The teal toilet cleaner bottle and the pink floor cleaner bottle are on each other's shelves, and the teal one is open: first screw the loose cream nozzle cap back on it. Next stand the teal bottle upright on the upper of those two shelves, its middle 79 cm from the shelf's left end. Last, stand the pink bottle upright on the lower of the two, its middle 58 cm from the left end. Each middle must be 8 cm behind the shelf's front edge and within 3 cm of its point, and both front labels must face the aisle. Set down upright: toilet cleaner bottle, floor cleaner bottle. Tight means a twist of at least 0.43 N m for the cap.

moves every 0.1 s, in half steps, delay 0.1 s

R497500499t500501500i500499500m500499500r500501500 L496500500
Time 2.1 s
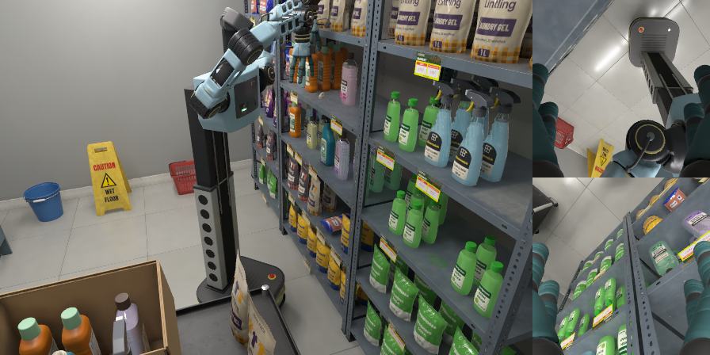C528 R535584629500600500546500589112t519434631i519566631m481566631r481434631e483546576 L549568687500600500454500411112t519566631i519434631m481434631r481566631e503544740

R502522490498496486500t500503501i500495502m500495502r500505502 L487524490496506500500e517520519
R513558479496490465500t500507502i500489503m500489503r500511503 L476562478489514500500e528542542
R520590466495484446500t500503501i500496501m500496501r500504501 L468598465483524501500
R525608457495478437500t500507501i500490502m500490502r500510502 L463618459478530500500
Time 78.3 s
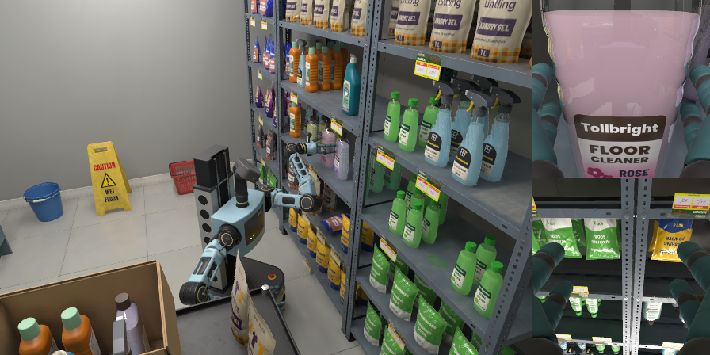C528 R505835577598500522478500598089t518447631i519552631m481553631r481447631e418776530 L579700727595500532532500405109t519563631i519437631m481437631r481563632e550752659

L405478468500492500500
L404470466500486500500
L405468464498482501500
L422472469498484501500
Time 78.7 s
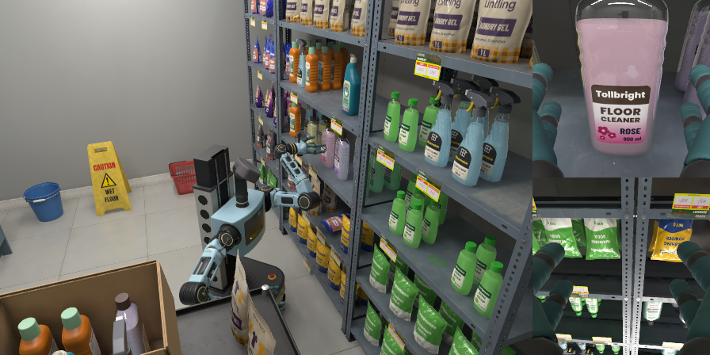C528 R505835577598500522478500598089t518447631i519552631m481553631r481447631e418776530 L564697722594500535535501406109t519563631i519437631m481437631r481563631e547747657

L451482481
hold
L493498499500498500500
L496498502
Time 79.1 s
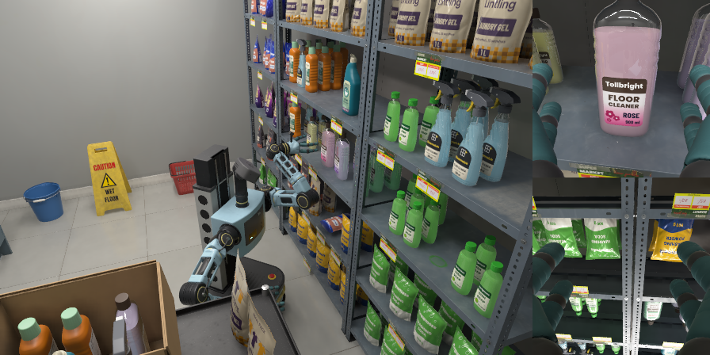C528 R505835577598500522478500598089t518447631i519552631m481553631r481447631e418776530 L554693718591500542542500409109t519563631i519437631m481437631r481563631e546744656

hold
hold
hold
hold
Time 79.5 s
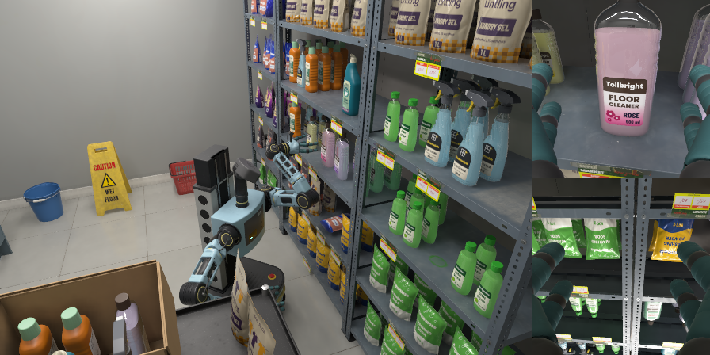C528 R505835577598500522478500598089t518447631i519552631m481553631r481447631e418776530 L554693717591500542542500409109t519563631i519437631m481437631r481563631e546744656

hold
hold
hold
hold
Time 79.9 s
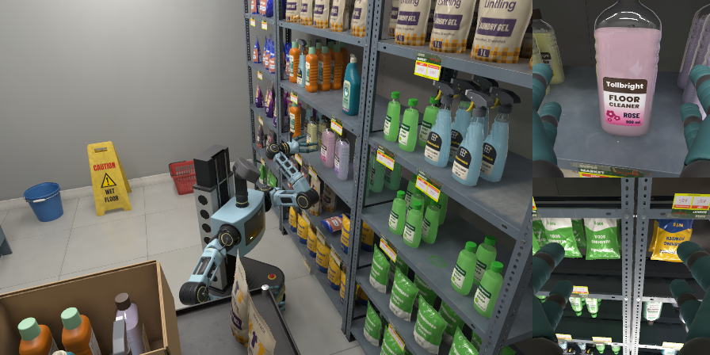C528 R505835577598500522478500598089t518447631i519552631m481553631r481447631e418776530 L554693717591500542542500409109t519563631i519437631m481437631r481563631e546744656

done
